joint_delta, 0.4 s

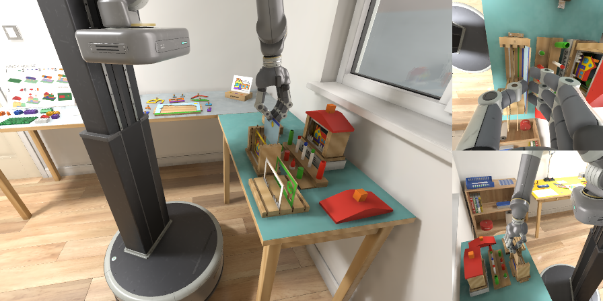R joints -27 41 -3 127 21 7 -26, 458 178 208, 11 5 -99, 89 45 12, 0, tips 0 -10 175, 30 10 177, 0 10 177, -30 10 177. Torso joints 947. Base. Camera 515 -580 500, -26 82 -52, 95 30 0

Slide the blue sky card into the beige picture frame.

R532581535471512433511500t500521488i500489495m500489495r500489495 B500500500
